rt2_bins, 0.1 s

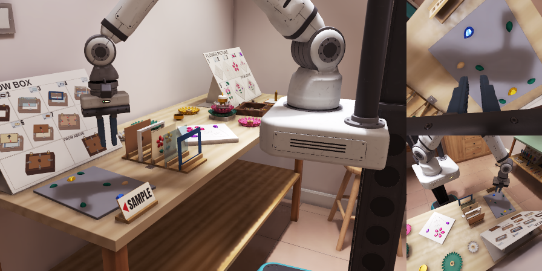R 514 349 899, 0 -1 -100, 70 71 -1, 16. Base. Camera -43 1089 1200, 36 -88 -31, -93 -37 0

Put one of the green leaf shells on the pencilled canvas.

0 130 145 122 128 128 128 218 128 128 128
